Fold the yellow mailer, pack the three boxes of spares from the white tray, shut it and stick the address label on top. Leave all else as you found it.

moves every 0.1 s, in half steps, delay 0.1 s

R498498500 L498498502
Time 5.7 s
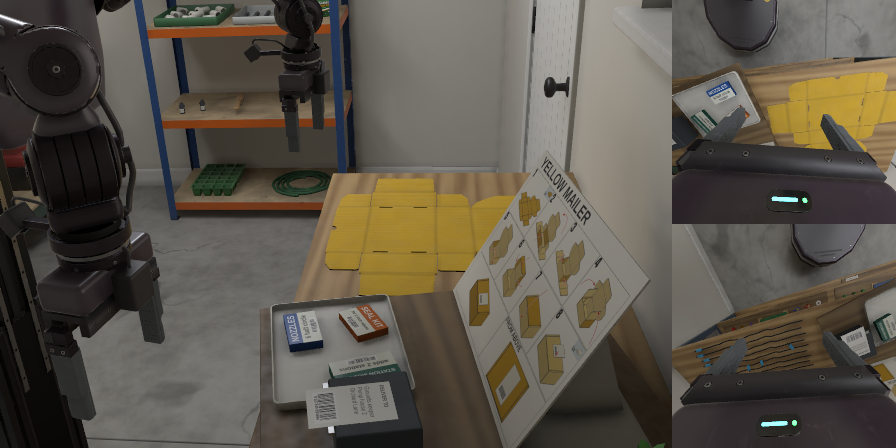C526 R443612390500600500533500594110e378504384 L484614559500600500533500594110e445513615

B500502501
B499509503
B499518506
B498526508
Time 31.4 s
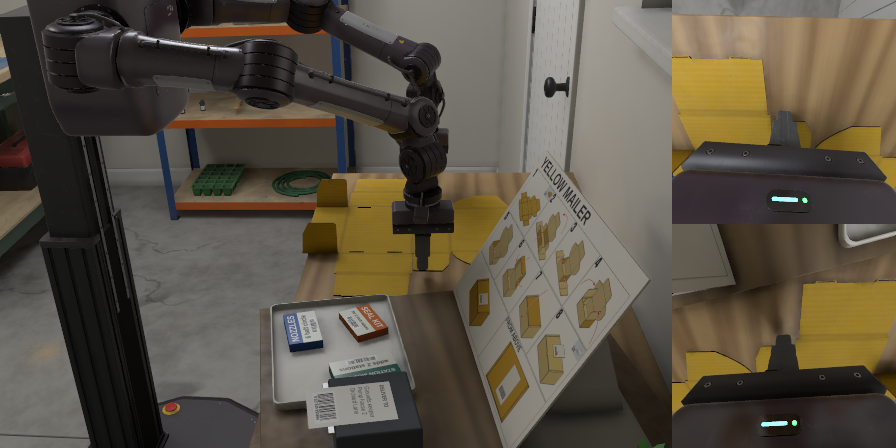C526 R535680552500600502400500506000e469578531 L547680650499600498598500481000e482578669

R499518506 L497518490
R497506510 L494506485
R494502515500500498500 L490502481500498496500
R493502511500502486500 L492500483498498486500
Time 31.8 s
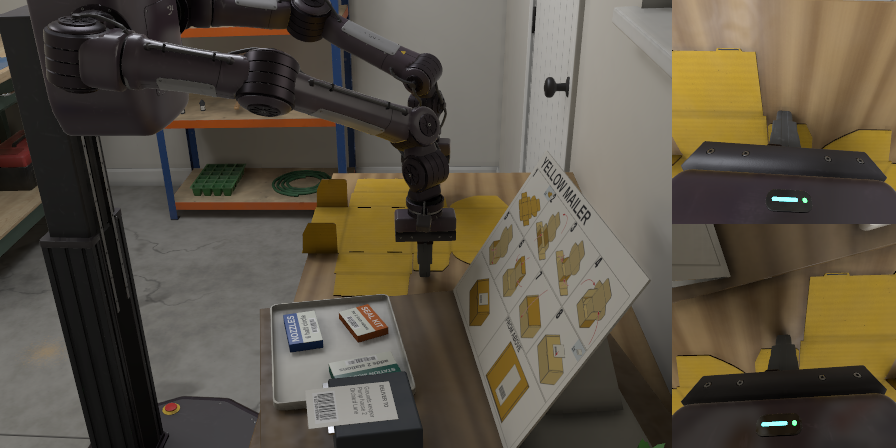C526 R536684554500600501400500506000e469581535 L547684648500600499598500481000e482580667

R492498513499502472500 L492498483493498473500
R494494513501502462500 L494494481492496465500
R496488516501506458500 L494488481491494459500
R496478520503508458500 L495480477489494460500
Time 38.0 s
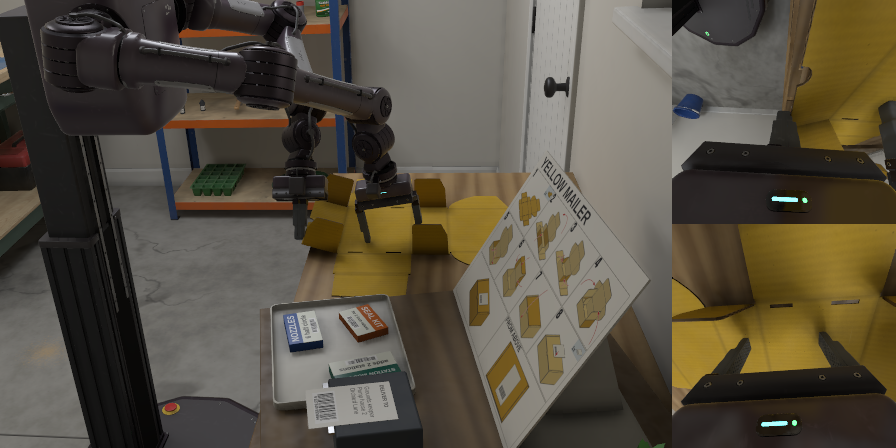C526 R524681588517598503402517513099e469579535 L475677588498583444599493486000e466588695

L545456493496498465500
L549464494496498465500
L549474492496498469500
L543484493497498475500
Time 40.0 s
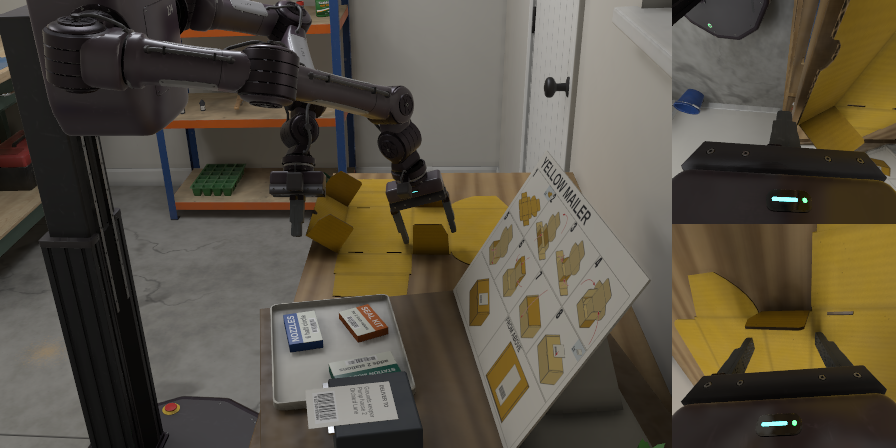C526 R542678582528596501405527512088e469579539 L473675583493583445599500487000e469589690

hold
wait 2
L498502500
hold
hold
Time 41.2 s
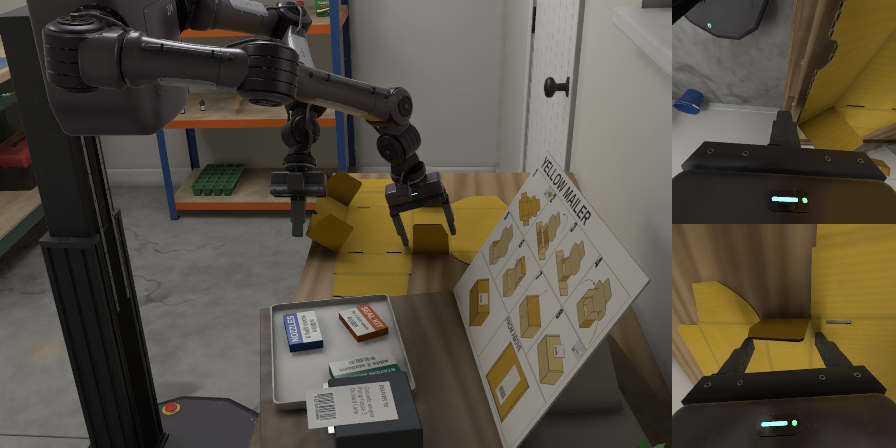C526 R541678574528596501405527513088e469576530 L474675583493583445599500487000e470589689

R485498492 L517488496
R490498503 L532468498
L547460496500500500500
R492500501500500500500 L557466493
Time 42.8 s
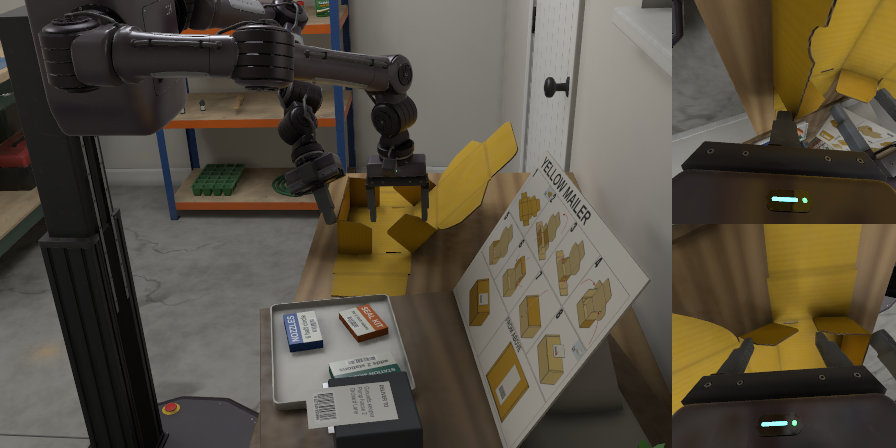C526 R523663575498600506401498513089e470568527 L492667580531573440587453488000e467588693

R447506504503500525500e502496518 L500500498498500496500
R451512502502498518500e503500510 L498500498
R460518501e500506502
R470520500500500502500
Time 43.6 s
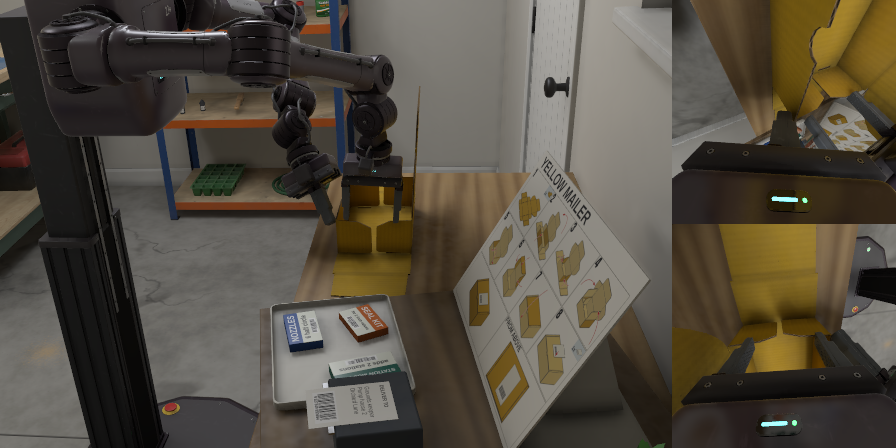C526 R511665576500600505401499513087e468566520 L491667580533572439586450488000e466588694

L494498501
L481496506
L472490529508506497500
L472480569521518492500
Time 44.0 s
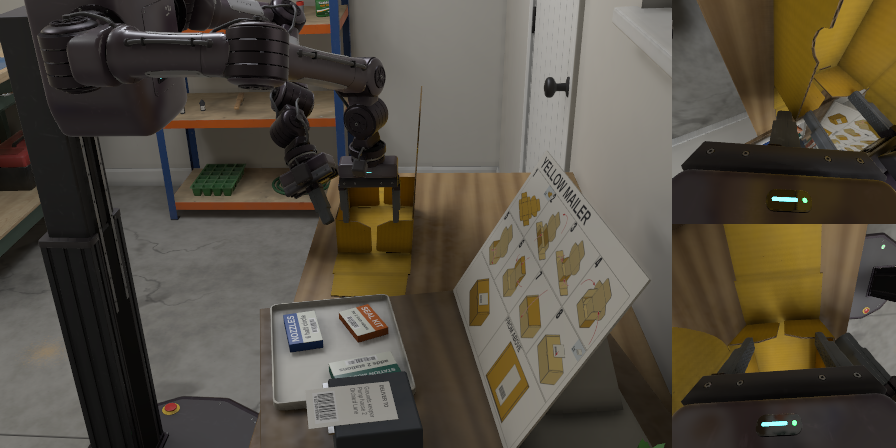C526 R512665576501600505401501513088e468566519 L489667582533572439586450488000e465587697

L484478597527528489500
L501488607529532489500
L513498610531534490500e456450545
R496516498 L517502611531534492500
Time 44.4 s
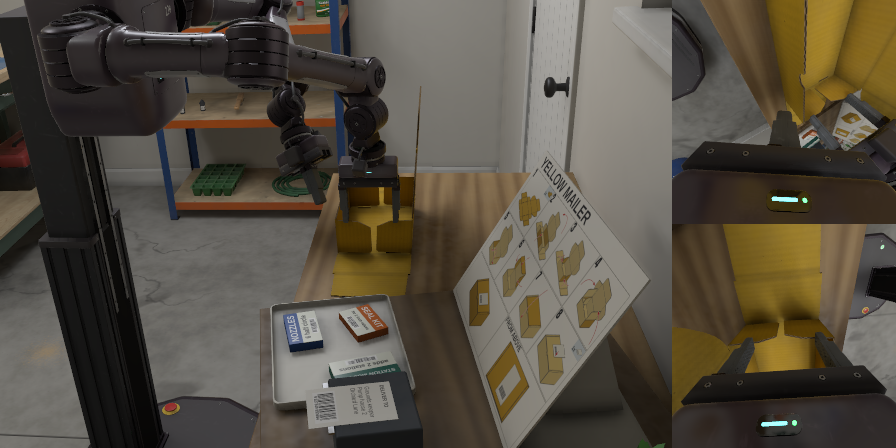C526 R511665576501600505401500513088e468566520 L487663603528581448576448461000e455576709

L517502609529536491500
L517502609529536493500
L517500611527536495500
L517500609527536495500
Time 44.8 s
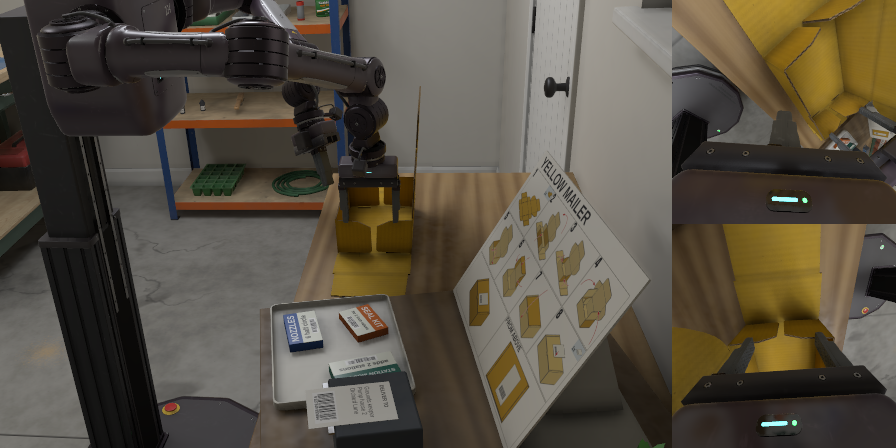C526 R511665576501600505401500513088e468566520 L492663627521589460558456431000e444570716

L521502607527536497500
L526502606526538499500
L538504599524538499500e510488497
L556510589524538501500
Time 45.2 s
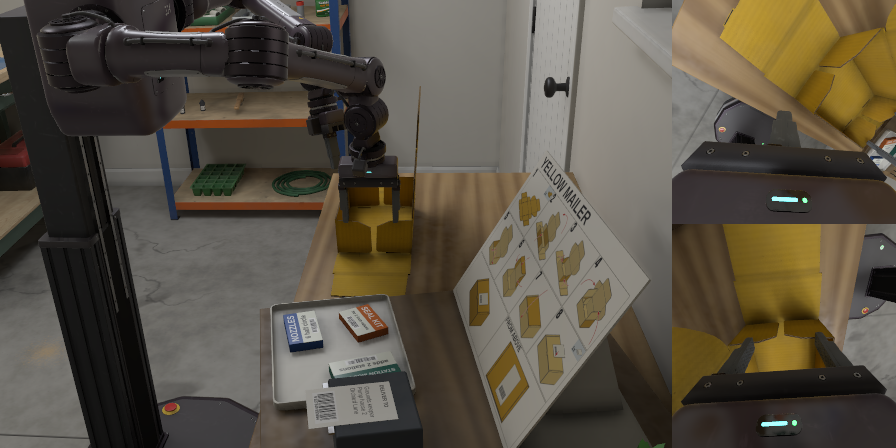C526 R511665576501600505401500513088e468566520 L497664651514595473534470411000e440568718

L571516577524540501500
L578518568522540503500
L583520564522540505500
L583524562522540505500
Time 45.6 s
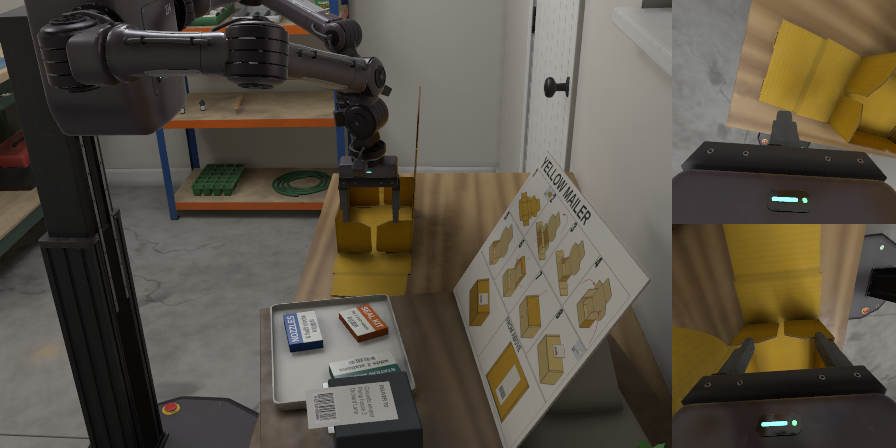C526 R512665576501600505401500513088e468566520 L513668668506599486506485401000e453567710

L569530547519536506500
L547540526515528506500
L525536509510518503500e544508455
L508518501504508500500
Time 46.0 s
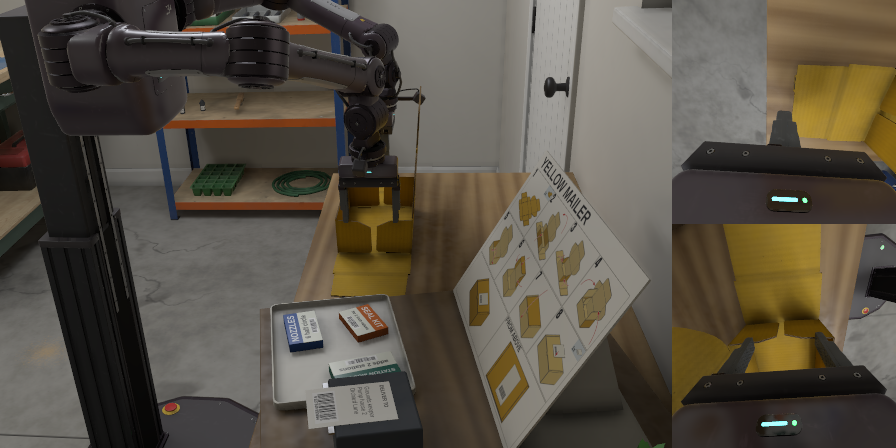C526 R512665576501600505401501513087e468566519 L527676677499600497482497402000e467569699

hold
hold
L499520494
L502540486500502498500
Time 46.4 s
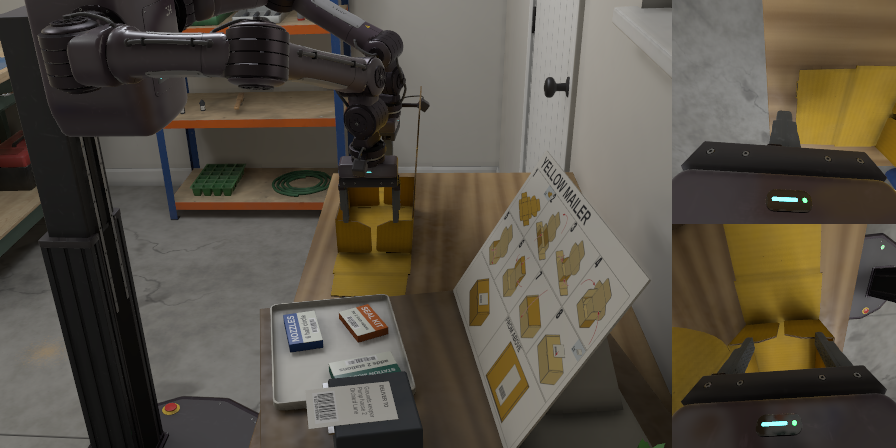C526 R512665576501600505401501513088e468566519 L527677677500600498480498402000e467570698

L501538488
L499522490500500500500
L498508486
L496502481500500496500
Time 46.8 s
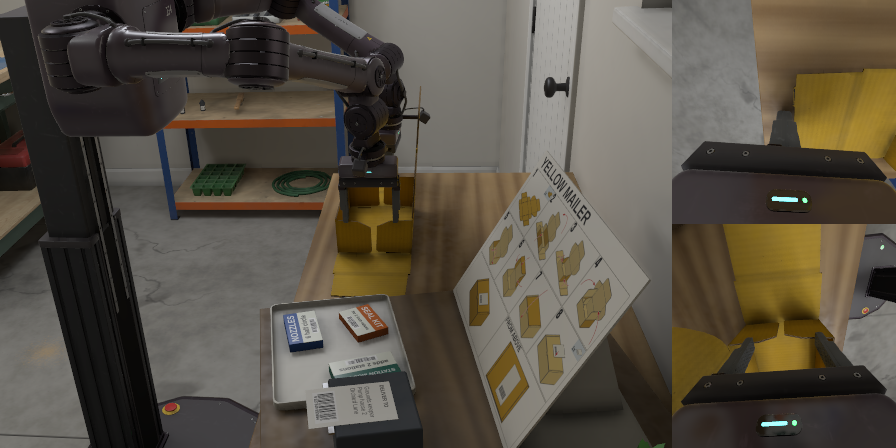C526 R512665576501600505401500513088e468566519 L528684674500600498479499402000e469572696

L496498483496498479500
L497494488491494461500
L495490487489492456500
L496486485491490459500
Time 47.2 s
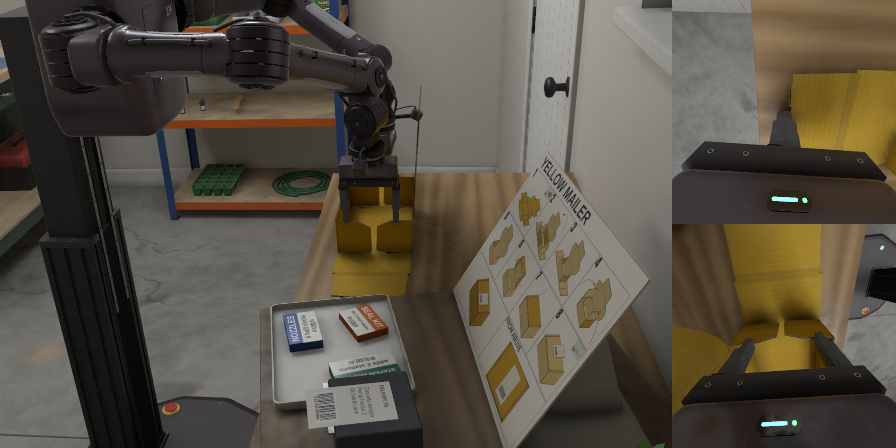C526 R512665576501600505401501513088e468566519 L527683673520598496483500402000e458572707

L498480484494494467500
L498474482493498477500
L499466478481500488500
L498462469471502492500
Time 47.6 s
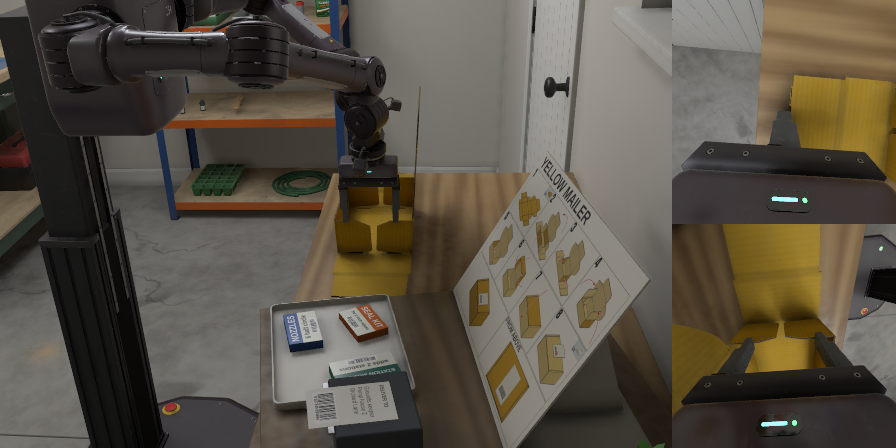C526 R511665576501600505401500513088e468566519 L527679672540591493487498401000e448572714

L497462461463500493500
L496466453460500495500
L496470447460502499500
L497470441463502504510
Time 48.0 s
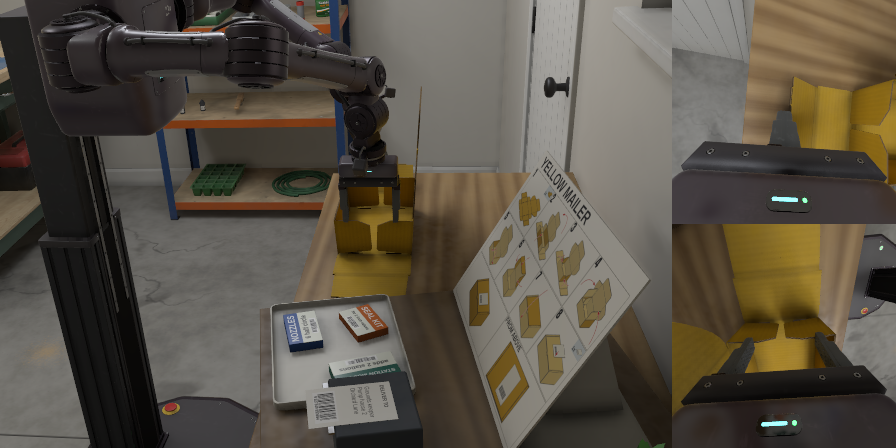C526 R511665576501600505401500513088e468566520 L527671666543585470487473405000e441571717

L498458445
L499444443500500500530
L500438436517500496500e523482491
L501442426529502495533
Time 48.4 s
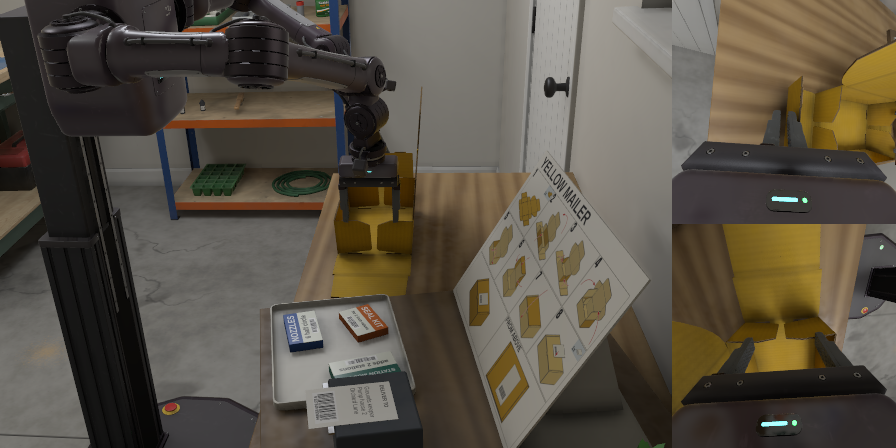C526 R512665576501600505401500513088e468566519 L526662654542582462488464407024e442569717

L502456420535500496500
L502474420535500496521
L499494423533500496500
L496508429529500495500e591494426
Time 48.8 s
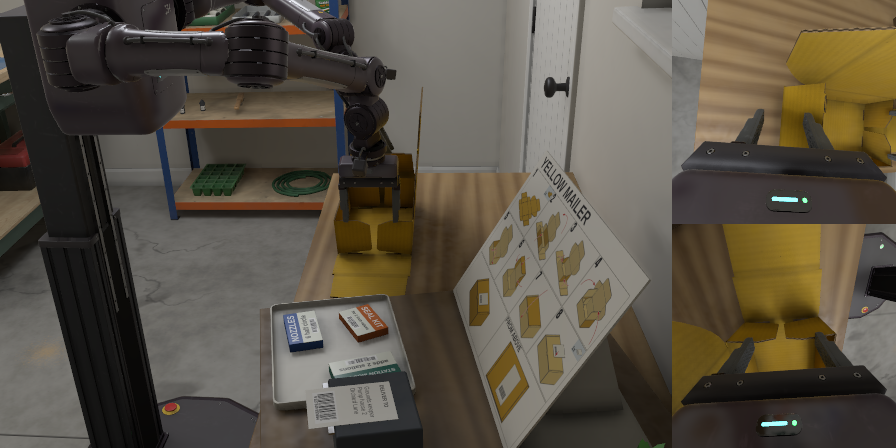C526 R512665576501600505401500514088e468566520 L526654638545588483486488402064e459567706

L496528451519500496500e565500441
L497542473506500499497
L499546492
L498542496500500500482
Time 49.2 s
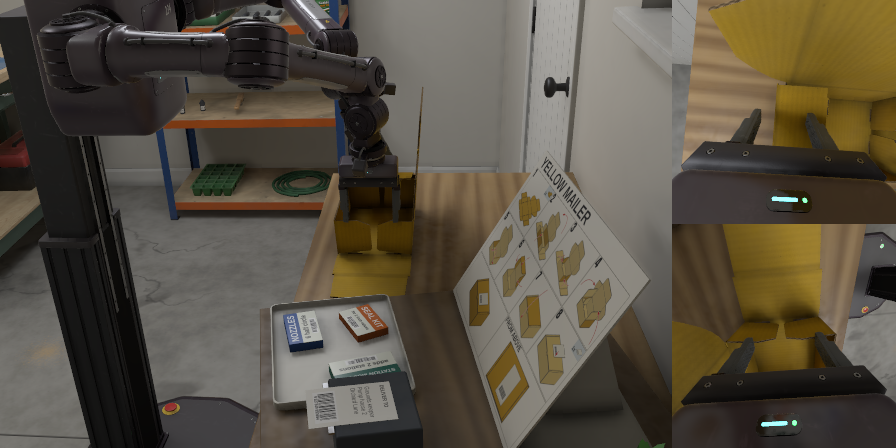C526 R512665576501600505401500514088e468566520 L525661629546588492486498401064e467568698

L497540490
L498538486502500500487
L499548494
L501556510504500502476
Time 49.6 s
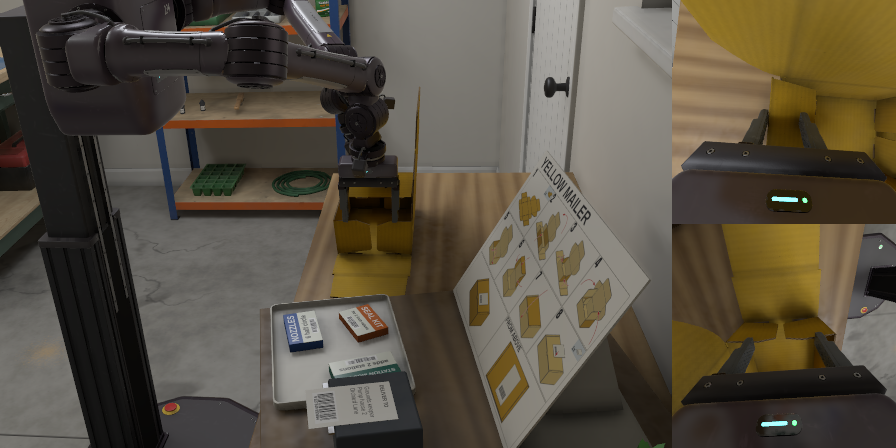C526 R511665576500600506401499514088e468566520 L525668626547588491486498401035e469572695

L503536512
L500524514500500500483
L500520516
L499514512
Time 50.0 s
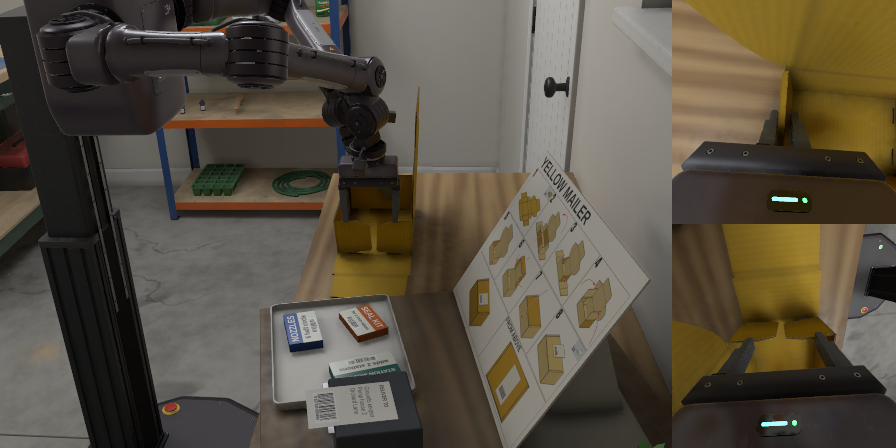C526 R511665576500600505401500514087e468566520 L525674629547588491486498401010e469574696

L499512512
hold
hold
L499516510502500502504
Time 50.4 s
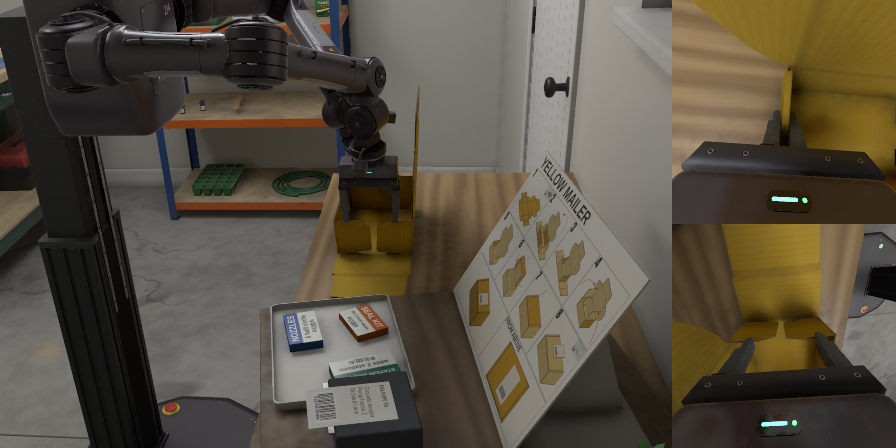C526 R511665576500600506401500513087e468566520 L525674629547588492486498401009e469574696

L499524510
L499534510
L499546510
L499550510500500504508
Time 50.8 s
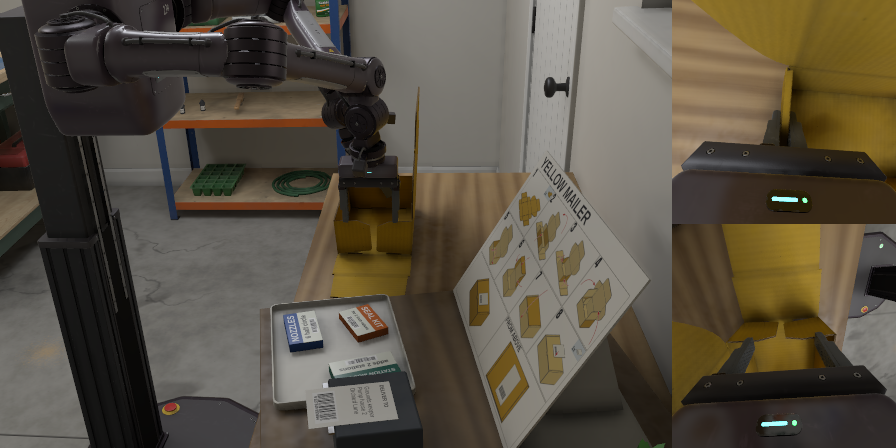C526 R511665576500600506401500514087e468566520 L525676629548588493486499401010e469576695

L497544510
L499542508
L501538508
hold
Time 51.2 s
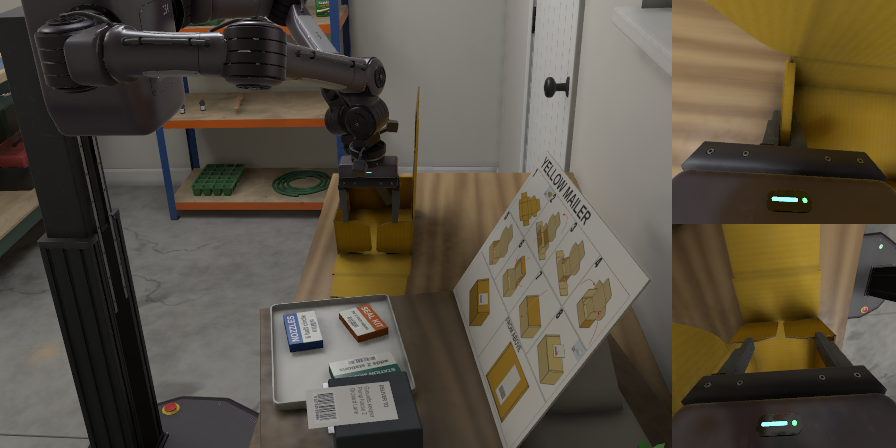C526 R511665576501600506401500513088e468566520 L525679629543590493487499401010e470576693

hold
hold
hold
R497496494 L505518509503500492500
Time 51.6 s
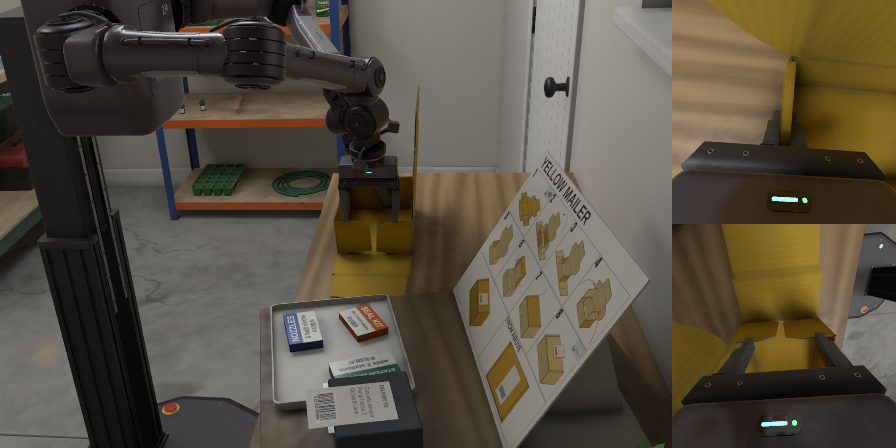C526 R511665576501600506401500513088e468566520 L525680629543590493487499401010e470576693

R496480483498496500489 L505504509505500495500
R496476469500476496500 L505500507505500495500
R492482453498454496477 L502500504
R487488442498444498500 L498500514e497494506
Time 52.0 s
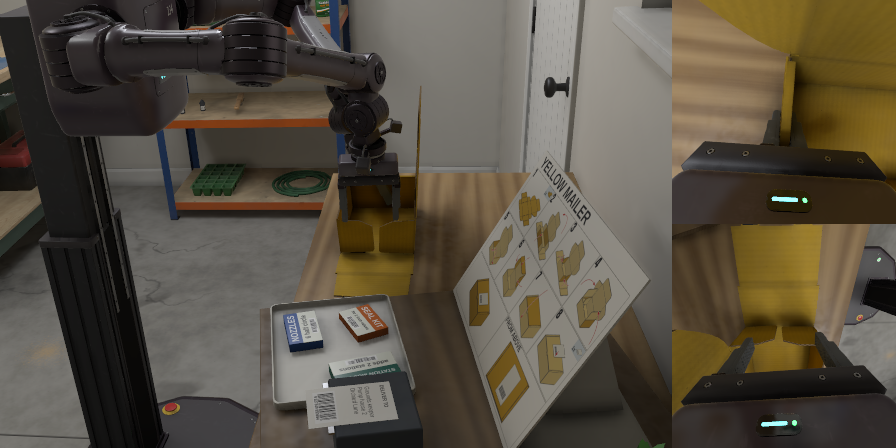C526 R511661569501600505400501495088e466562513 L526679630542591495487501401010e471576693

R489492440498444498465 L501500524
R491500441498444498500e486478468 L502502520
R495504443498444498476e487478474
R495510443498444498500e487480476
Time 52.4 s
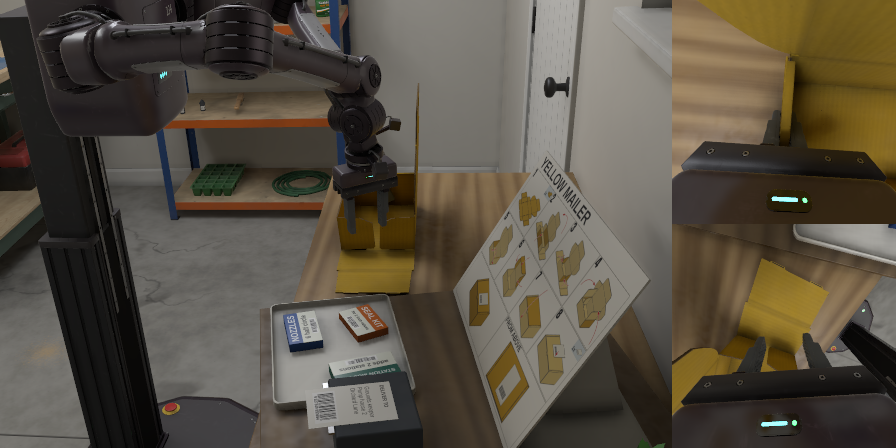C526 R509661558501600504409502459046e464558507 L526679633543590496487501401010e469575695

R495514443498444498488
R497518443498444498500
R498520445498442498489e489514475
R498520447500442500500
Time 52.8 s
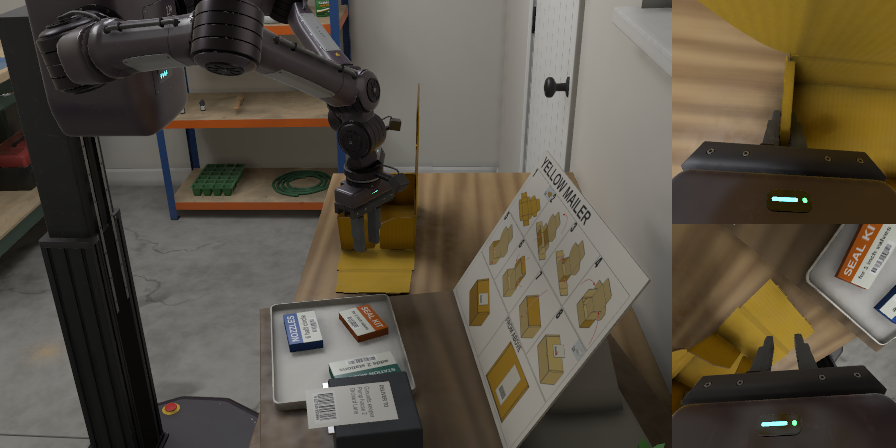C526 R508665544501600503439503421018e460556500 L526679633543590496487501401010e469575695

R496524447498444500490
R497534455498444498500e494522485
R498542469498446498494e497538488
R498540482500454500500e502534496
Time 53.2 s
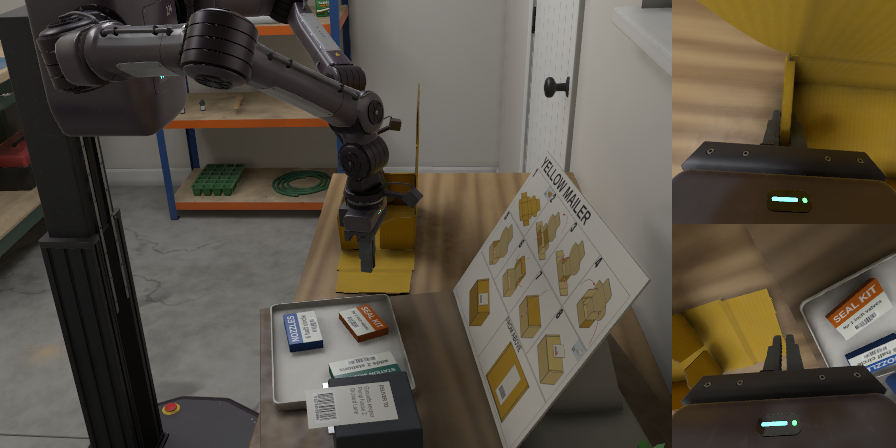C526 R508672534500600502477502403000e458560496 L526679633542590496487502401010e469575695

R499530494500466498500e503530504
R498518502498482498500e503522504
R498506502498494500500
hold
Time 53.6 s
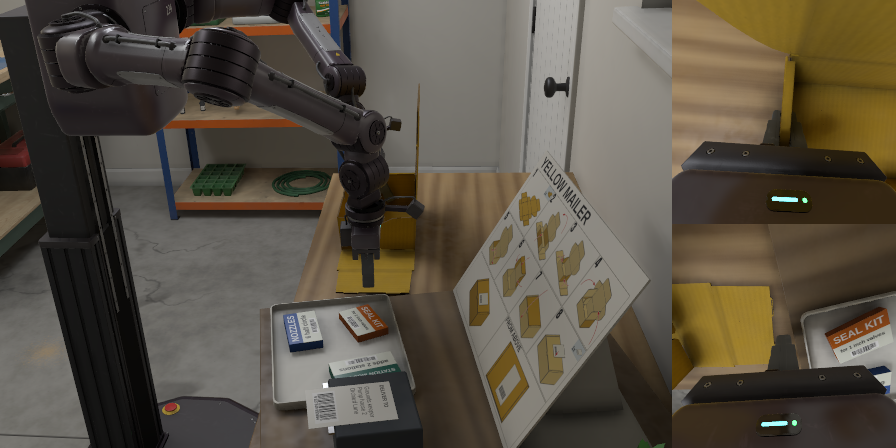C526 R508677534500600502493502400000e458564496 L526679633542591496487502401010e469575695

hold
hold
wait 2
R500500502
hold
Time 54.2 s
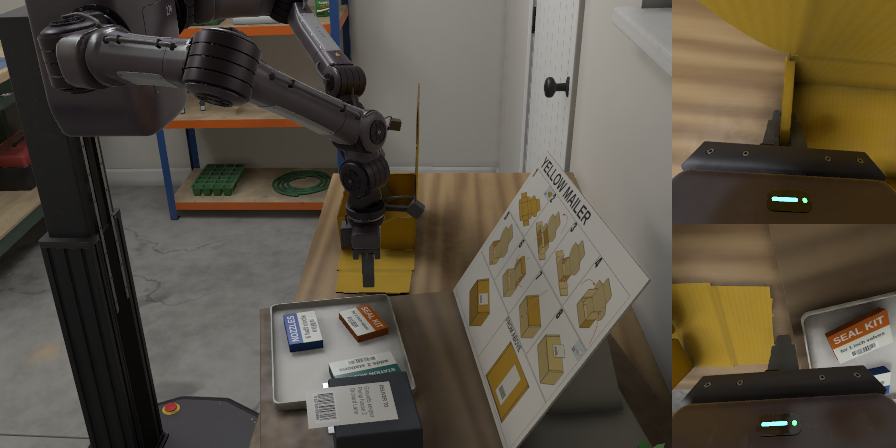C526 R508677534500600501493501400000e458564496 L526679633542590496487502401010e469575695

hold
hold
R508522503500498500500 L500508502
R515540506 L500514502
R509538505500498500500 L500516504
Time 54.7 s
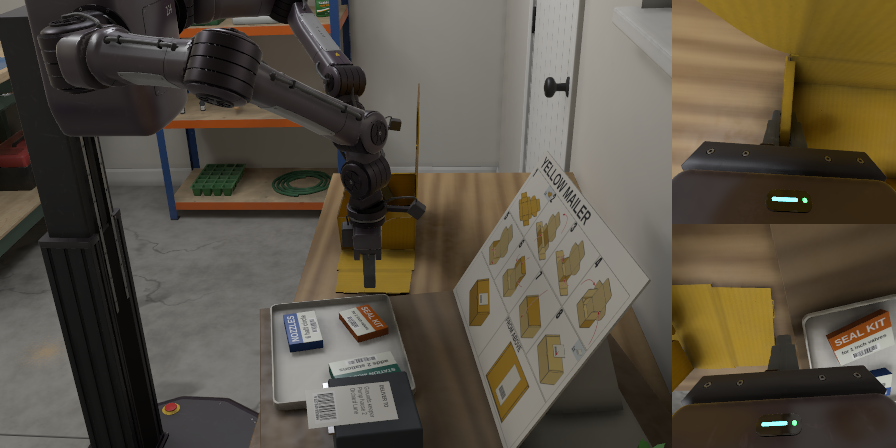C526 R509680534500600502494502400000e460567499 L526679633542591496487502401010e470575694

R503522506 L498514504
R503510512
R502502518500500496500
R500498516501502478500
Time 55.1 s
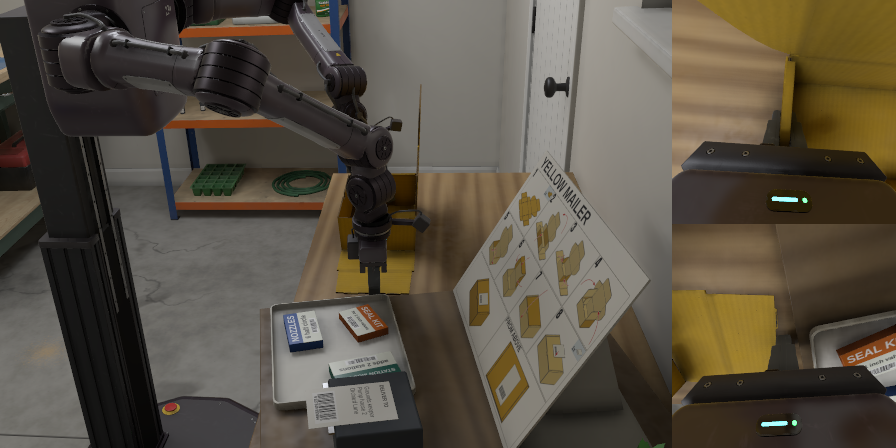C526 R511684535500600501494501400000e461569501 L526680633542591496487501401010e470575694

R500494516501506460500e468510448
R500488516499508456500e464516447
R500484518499510458500e471512460
R502478520502506466500e479502475
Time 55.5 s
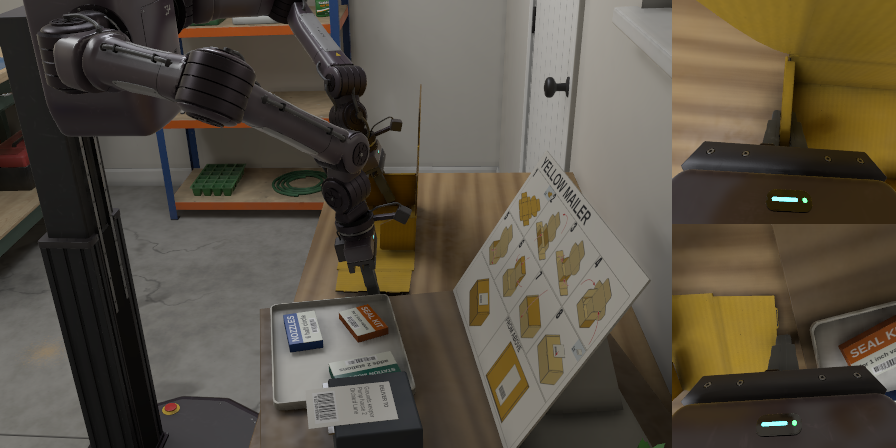C526 R511683536527596497489500401000e454571491 L526680633542591496487502401010e470575694

R501474522505500476500e484494480
R501468526516500484500e476492469
R500462532528500485500e463492459
R503460541536500486500
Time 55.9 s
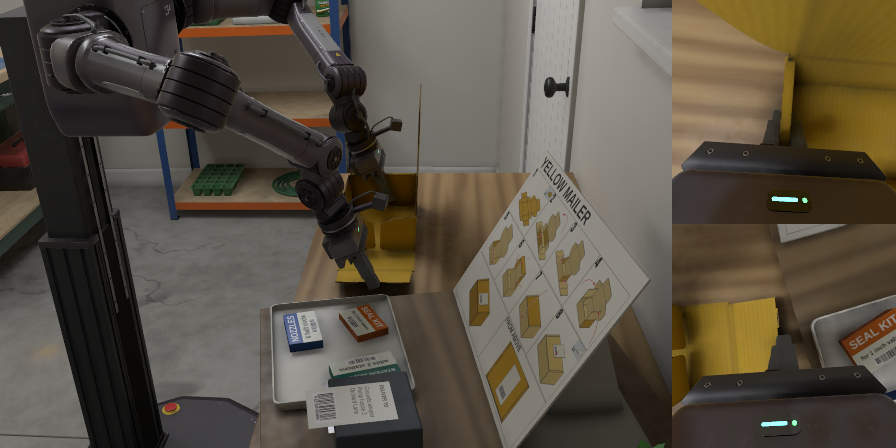C526 R511677538543590501487507401000e448569484 L526680633542591496487502401010e470575694

R506466549538500488500
R507470559539498491500
R509472561537498494510
R512458554
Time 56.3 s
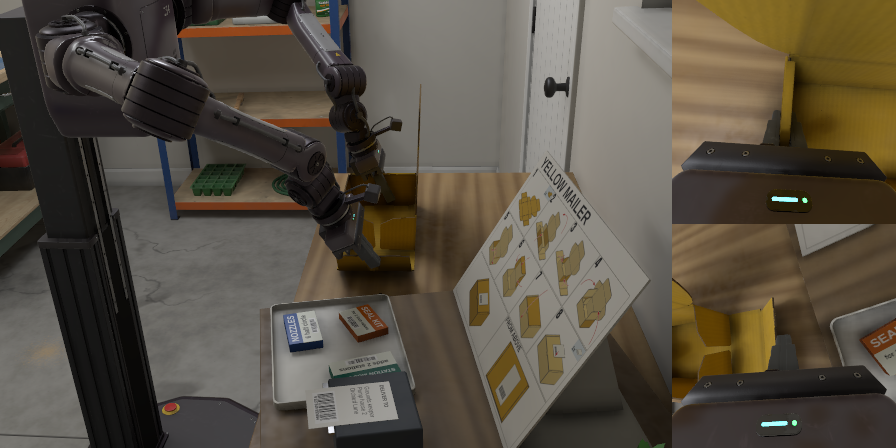C526 R512670547550583524488534407000e441570478 L526680633542591496487501401010e470575694

R512444552500500500530
R515438562484500500500
R518442571471500503540e581458582
R521456575465500504535e588460609
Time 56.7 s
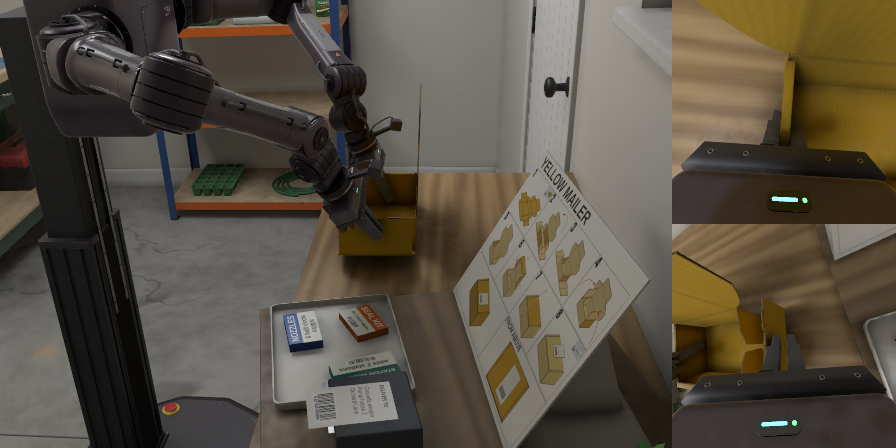C526 R515659559550584522488532406023e451564487 L526680634542591496487502401010e470575694

R521474577464500502534e585474629
R516494572466502502500e569490633
R512508566471502503500e553504627
R507528545484500502500e530516586
